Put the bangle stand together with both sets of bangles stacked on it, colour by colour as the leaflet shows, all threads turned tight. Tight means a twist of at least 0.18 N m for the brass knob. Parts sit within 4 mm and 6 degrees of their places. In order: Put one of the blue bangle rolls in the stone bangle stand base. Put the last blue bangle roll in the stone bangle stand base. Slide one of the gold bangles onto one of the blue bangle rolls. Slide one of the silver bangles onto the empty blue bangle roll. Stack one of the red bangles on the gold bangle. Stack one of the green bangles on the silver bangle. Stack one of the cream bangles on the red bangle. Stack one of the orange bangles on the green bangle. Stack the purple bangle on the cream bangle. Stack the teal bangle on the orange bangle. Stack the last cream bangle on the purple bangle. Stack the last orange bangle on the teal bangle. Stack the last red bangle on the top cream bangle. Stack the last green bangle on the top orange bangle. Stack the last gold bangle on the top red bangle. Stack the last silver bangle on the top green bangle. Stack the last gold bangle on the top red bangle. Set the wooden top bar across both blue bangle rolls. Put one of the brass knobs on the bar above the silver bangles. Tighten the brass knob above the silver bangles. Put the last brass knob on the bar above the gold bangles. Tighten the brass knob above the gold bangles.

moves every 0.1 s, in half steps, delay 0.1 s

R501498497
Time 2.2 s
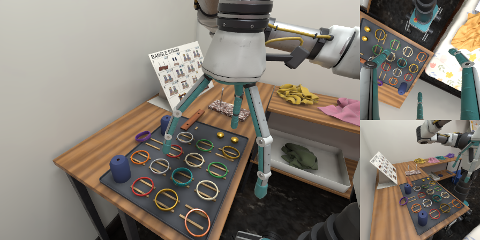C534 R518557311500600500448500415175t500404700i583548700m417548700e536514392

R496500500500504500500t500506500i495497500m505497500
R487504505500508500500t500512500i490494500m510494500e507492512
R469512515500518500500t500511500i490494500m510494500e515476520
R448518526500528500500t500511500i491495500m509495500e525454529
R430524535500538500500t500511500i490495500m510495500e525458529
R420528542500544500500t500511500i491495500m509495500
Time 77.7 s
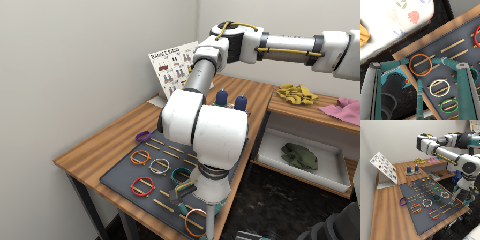C534 R514616309497600502499498600071t500459700i537521699m464521699e535527392

R503498507t500498500
hold
hold
R503500501
Rt500501500
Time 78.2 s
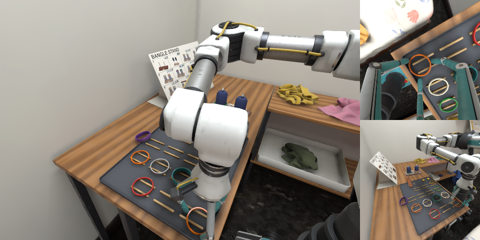C534 R514616310496600502499498600070t500458699i535521699m465521699e536526394

hold
hold
Rm499500500
Rm499500501
R501498497503500501500m498500501
R502498499506500504500
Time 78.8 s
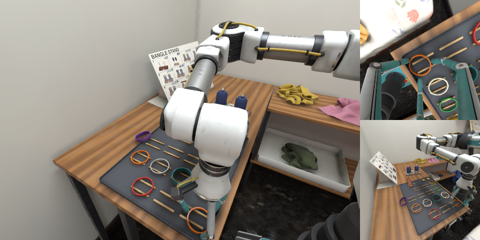C534 R515616310497600502499498600069t500459700i535521699m465520699e536526394

hold
R504500500506500504500
hold
R503500501m499501500
R499500498
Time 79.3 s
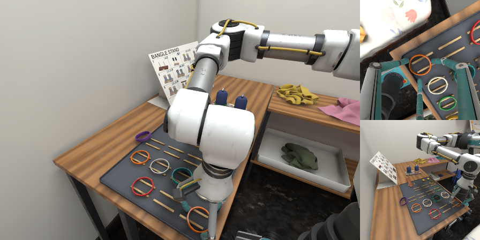C534 R515616311494600505499495600070t500458699i535521699m464520700e535525392

R493500494500500500500m500501500
R490500491t500506500i496497500m506497500
Rt500511500i491494500m510494500
Rt500503500i496497500m505497499
Rt500505499i491493498m507496498
Rt500509497i486489496m511494496
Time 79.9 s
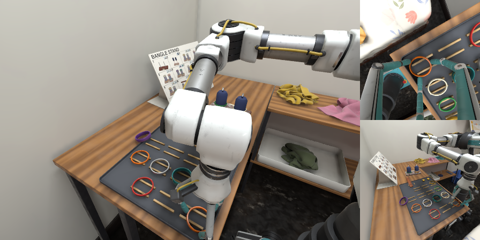C534 R513616310494600504499496600061t500463700i533521700m469518700e535525392

R501500497t500510498m510495498
hold
hold
R502484499i488490497
R503468503
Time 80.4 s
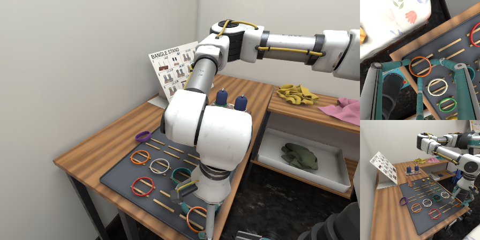C534 R513616310494600504499495600059t500463699i532519699m470517699e535525391

R507444523
R514430550
R523436586499500498500
R534450614
R539466631
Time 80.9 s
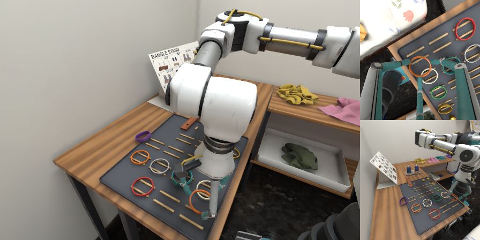C534 R516606319494600504499496600059t500463699i532519699m470517699e539520399

R540472639499500498500
R540476639e618486618
R540476639e625488608
R540476639501500497500e632490599
R540476639500500496500e639494590
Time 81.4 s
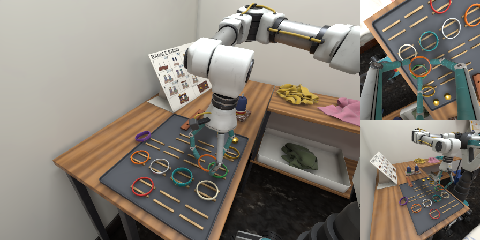C534 R524601347495600503499497600059t500463699i532519699m470517699e560516423

R540476639e647498582
R540474637i488489497e651498572
R540474637499500498500e655502561
R540474639
R540476639
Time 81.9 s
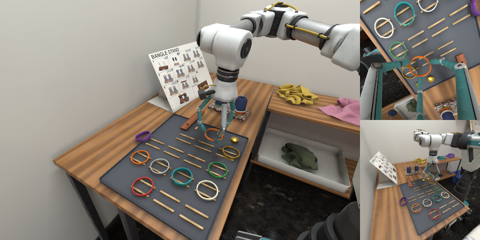C534 R532596375496600502498498600059t500463699i532519699m471517699e589515439

R540476639501500497500
R540474639501500497500
R540474639
R540474639499500498500e616504502
R540476639e605506498
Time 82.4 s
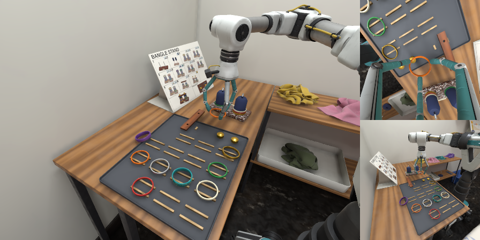C534 R540591404497600501498498600059t500463699i532519699m471517699e617518445

R540476639499500498500
R540476639501500497500
R540478639
R540480637501500497500
R541484635
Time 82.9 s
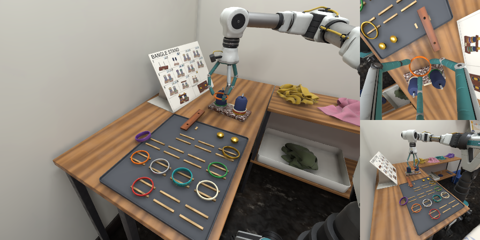C534 R547587432498600500498500600059t500463699i532519699m471517699e635519444

R538488627
R531492602501500497500
R522494573m508495498
R512496540
hold
